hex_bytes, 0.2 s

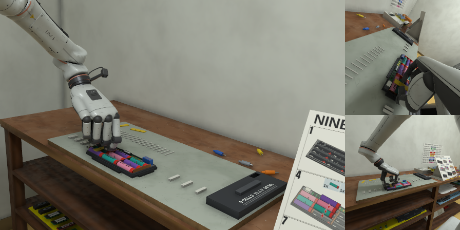R -185 404 1003, 0 100 0, 71 -1 -71, 5, tips 24 47 154, 25 84 156, 9 63 91, -15 60 82, -31 58 74. Base. Camera 437, 1 28 96, 100 -5 0

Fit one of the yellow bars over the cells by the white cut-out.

800800800800800800E978007EC8007F483E7FF8007FD8548027F483A8037F3820800800800
